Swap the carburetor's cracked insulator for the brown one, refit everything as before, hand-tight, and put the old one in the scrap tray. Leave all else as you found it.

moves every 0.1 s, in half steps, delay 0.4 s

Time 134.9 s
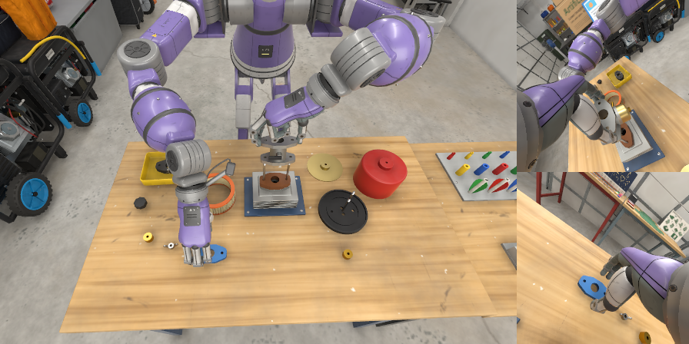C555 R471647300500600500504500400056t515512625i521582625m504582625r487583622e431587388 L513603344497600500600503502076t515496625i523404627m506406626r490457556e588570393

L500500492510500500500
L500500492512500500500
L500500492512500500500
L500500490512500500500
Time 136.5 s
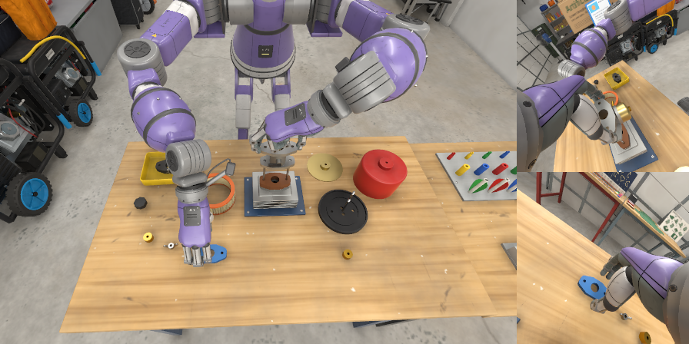C555 R471647300500600500504500400056t515512625i521582625m504582625r487583622e431587388 L513605340497599516600502503076t516496625i523404627m506406626r490457556e579572389

L500518500
L500512500
L500510500
hold
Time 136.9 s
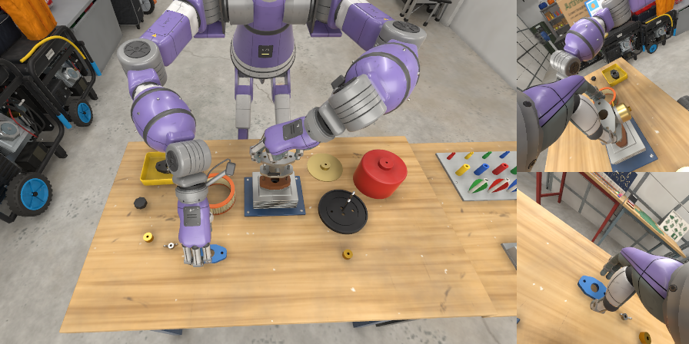C555 R471647300500600500504500400056t515512625i521582625m504582625r487583622e431587388 L513614340497598518600502503076t515496625i524404627m506407626r490457556e579575389

Lt500483500i499501500
hold
hold
R502518488 L500514500
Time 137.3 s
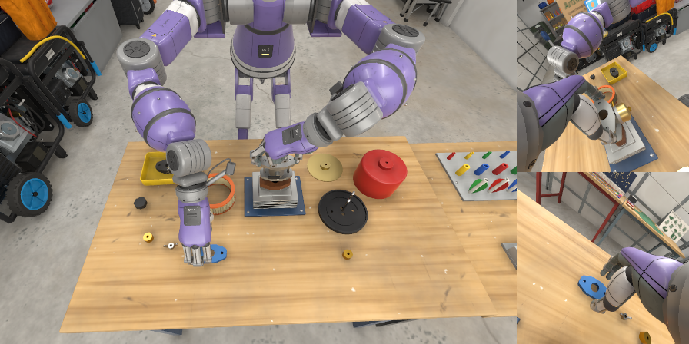C555 R471647300500600500504500400056t515512625i521582625m504582625r487583622e431587388 L513617340497598518600502503076t515496625i524404627m506407626r490457556e580577389

R504538480 L500528500
R504546482502502500500e534518494 L500534498
R500538492 L500524498
R500520498 L500512500
hold
